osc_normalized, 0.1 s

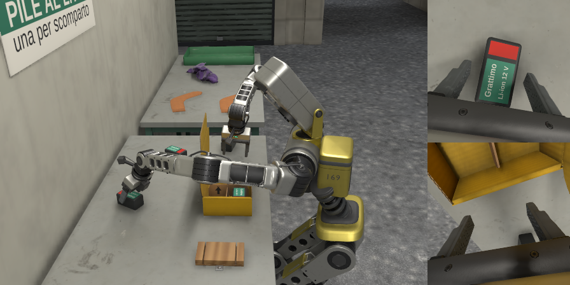R 328 -78 119, 12 -26 -96, 98 16 8, 80. L 663 213 48, 49 -15 -86, -29 -96 0, 80. Base. Camera -86 1476 933, 28 -86 -43, -96 -29 -4

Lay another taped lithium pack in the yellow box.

[0.121, -0.113, -0.022, 0.053, -0.027, 0.165, -0.45, -0.007, 0.002, 0.004, -0.001, 0.000, -0.008, 0.18, 0.000, 0.000, 0.000]
